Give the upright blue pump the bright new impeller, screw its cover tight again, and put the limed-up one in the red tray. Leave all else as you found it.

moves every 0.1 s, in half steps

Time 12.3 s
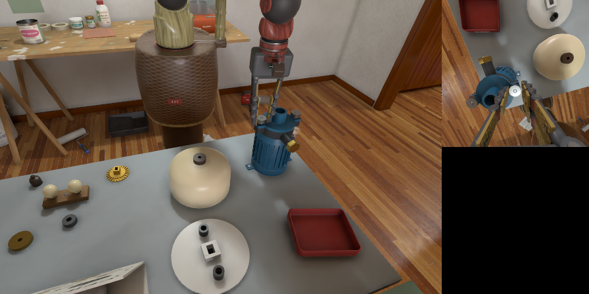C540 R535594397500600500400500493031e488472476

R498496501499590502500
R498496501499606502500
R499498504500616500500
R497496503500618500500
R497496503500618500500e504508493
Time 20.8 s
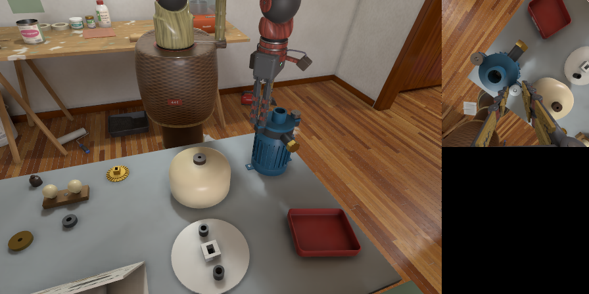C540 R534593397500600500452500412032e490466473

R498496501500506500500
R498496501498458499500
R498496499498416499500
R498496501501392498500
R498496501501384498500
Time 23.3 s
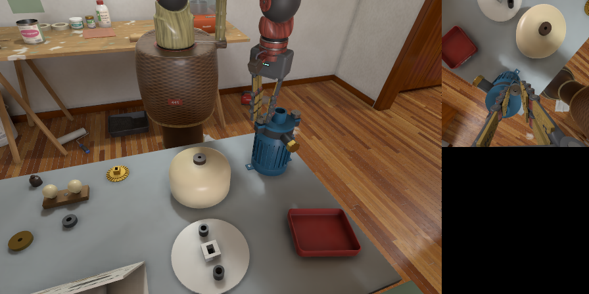C540 R535593398501600501411500545026e490465473

R494496500498386499510
R494496498498410499508
R494496498498444499500
R494498498498498501500
R496498501498546501500
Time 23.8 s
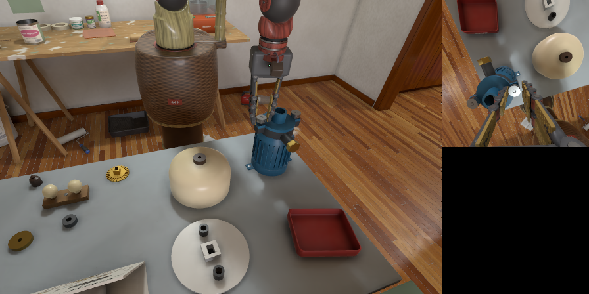C540 R534593397500600500400500501034e490465472

R499496504499588502500
R501494504500612500500
R499496502500624500500
R498498501500626500500
R498496501499626502500
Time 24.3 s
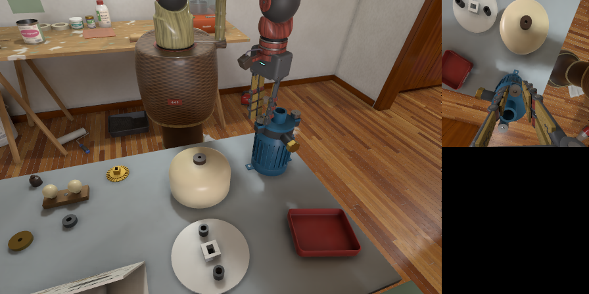C540 R534593397500600500447500585034e490464473

R498496501499626502500
R495496503500626500500
R493496504500626500500
R494496505500626500500
R497496503500626500500
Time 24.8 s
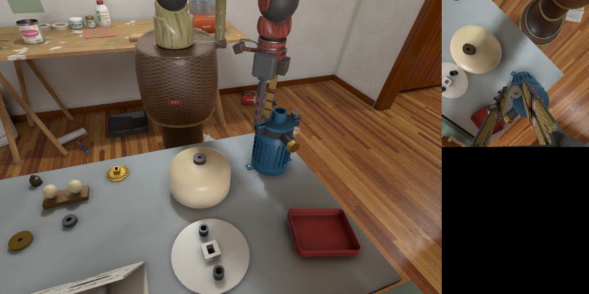C540 R534593398500600500554500584034e490464473

R499496502500626500500
R501496498502626501500
R501496496502626501500
R499496496499626502500
R496496499499624502500
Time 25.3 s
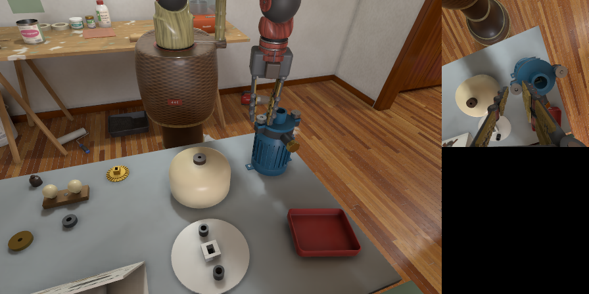C540 R534593397500600500599500488034e490464472

R497496503500624500500
R498496506500626500500
R500496506500626500500
R500498506500626500500
R499498504500626500500
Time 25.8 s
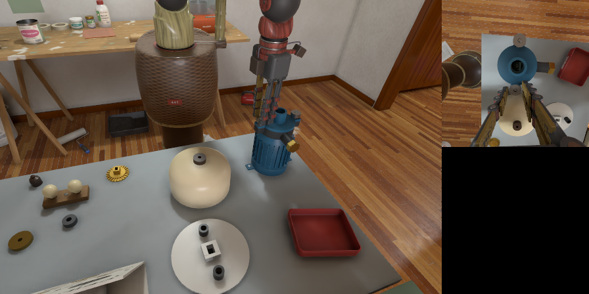C540 R534593397500600500544500410034e490464472

R497496503500626500500
R498496501500622500489
R498496501500610500500
R499496502501590502500
R499496504500552500500
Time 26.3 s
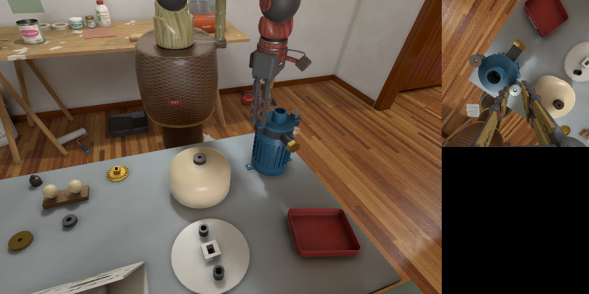C540 R534593397500600501448500415029e491464472

R498496501500520500500
hold
R498496499
R498496499498498499496
hold
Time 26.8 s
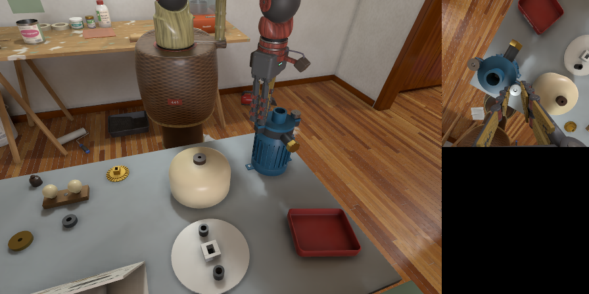C540 R534593398500600501440501420026e491464472

hold
R498496499498450499500
R498496499498402499500
R498496499498378499500
R498496499499376498500
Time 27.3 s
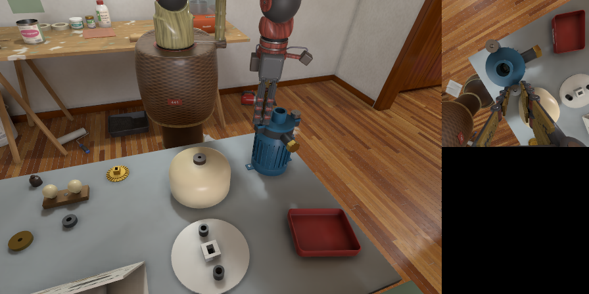C540 R534593397500600500490500401025e491464472

R498496501499374498500
R498496501499374498500
R498494501498374499500
R497496503500376500500
R497496503500376500500
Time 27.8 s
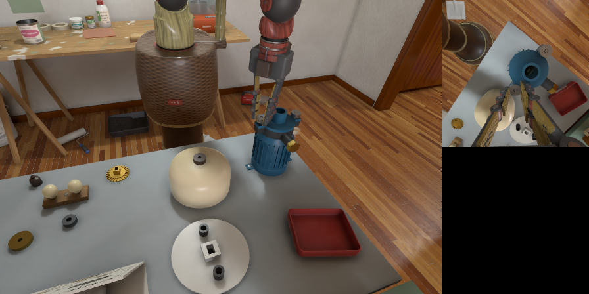C540 R535593397500600500590500456025e491463472

R496496505501376498500
R496496505501376498500
R494496505501376498500
R494496505500374500500
R494496505500374500500
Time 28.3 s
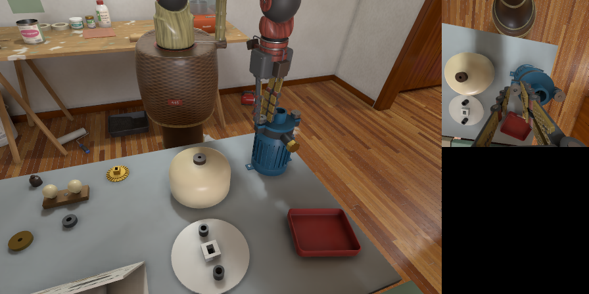C540 R535593397501600500585500552025e490463472

R493496504500376500500
R493496504500376500500
R493496504499376502500
R493496504499376502500
R491496502499376502500
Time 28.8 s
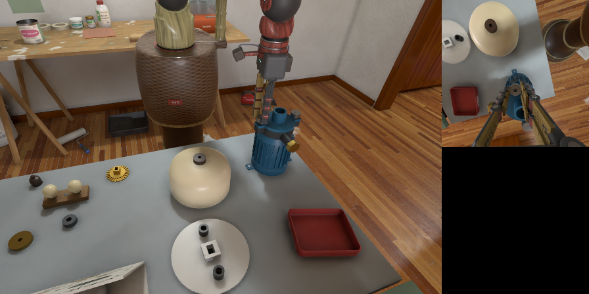C540 R535593398501600500481500598025e490463472

R491496502500374500500
R492496500500374500500
R492496500498376499500
R492496500498376501500
R494496500498380501510
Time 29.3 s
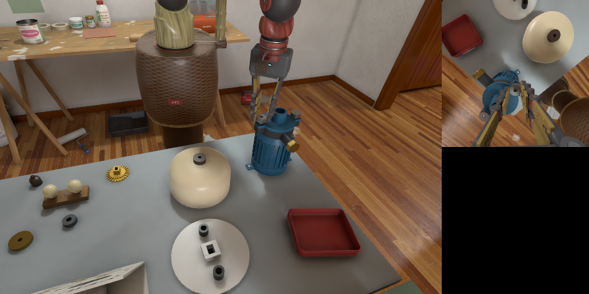C540 R535593398500600501404500527025e491463472

R494496498498406499508
R494496498498442499500
R494496500498494501500
R499496504499542502500
R501496504500584500500
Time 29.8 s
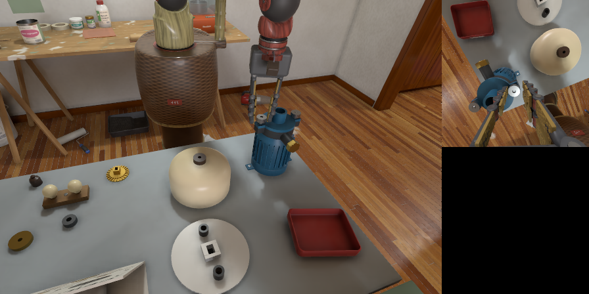C540 R534593397500600500401500513036e491463472

R499496502500606500500
R498496501499616502500
R498496501499618502500
R498496501500620500500
R497496503500620500500
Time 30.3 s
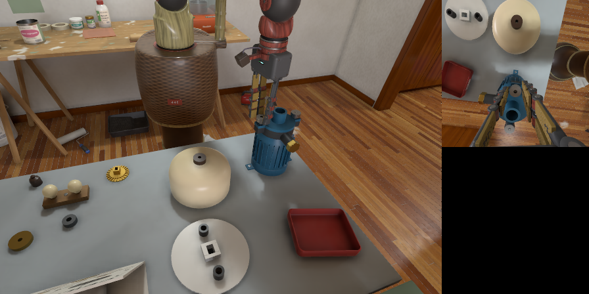C540 R534593397500600500461500592034e491463472

R495496503500620500500
R495496503500618500500
R494496505502618501500
R494496505502618501500
R497498503499620502500
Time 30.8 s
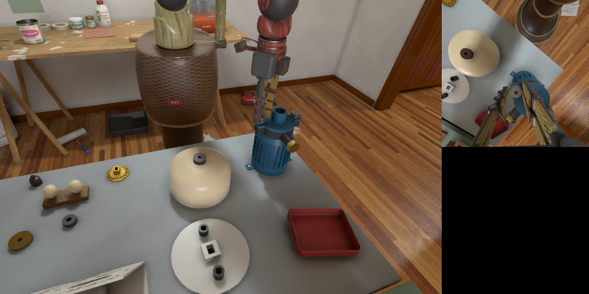C540 R534593398500600500561500580034e490462472

R500498500499620502500
R502496499500618500500
R501496496500618500500
R497496497500618500500
R496496501502620501500
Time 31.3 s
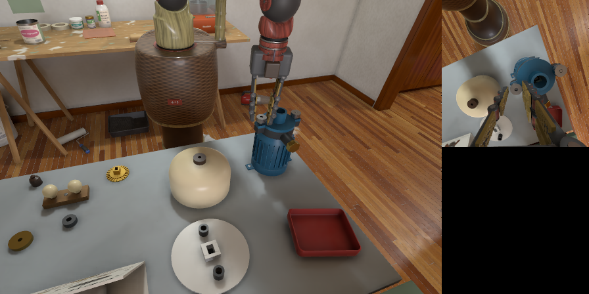C540 R534593397500600500599500486034e491463471

R497496503500620500500
R498498506500618500500
R500496506500618500500
R500496506500618500500
R499496504499618502500
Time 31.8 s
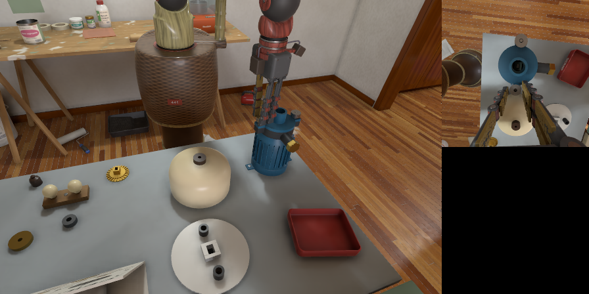C540 R534593397500600500537500407034e491462472

R498498501499618502500
R499496502500620500500
R499496502500614500489
R498496501500590500500
R498496501500556500500
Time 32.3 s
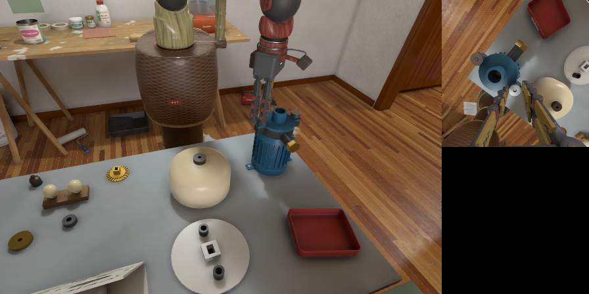C540 R534593397500600500448500415033e491462471

R498496501500502500500
R498496501500454500500
R496494501498412499500
R496494501499386498500
R494494500499374498496
